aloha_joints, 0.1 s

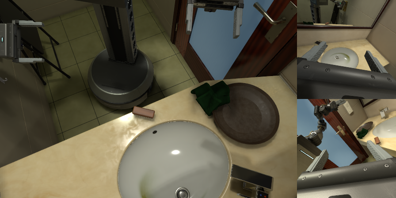R joints 57 30 -38 106 -57 32 -91, 465 -19 1109, -26 96 -7, 89 21 -40, 110. L joints 67 107 -24 138 -61 -14 -43, 426 523 1251, 95 12 -29, 13 -99 3, 110. Torso joints 691. Camera 826 454 1656, -40 -11 -91, -23 97 -1
[1.170, 1.869, -0.423, 2.402, -1.072, -0.249, -0.752, 1.00, 0.997, 0.520, -0.660, 1.853, -0.993, 0.555, -1.581, 1.00, 0.691]

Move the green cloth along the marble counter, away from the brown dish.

[1.171, 1.869, -0.425, 2.402, -1.071, -0.250, -0.753, 1.00, 0.997, 0.519, -0.660, 1.852, -0.993, 0.555, -1.581, 1.00, 0.691]
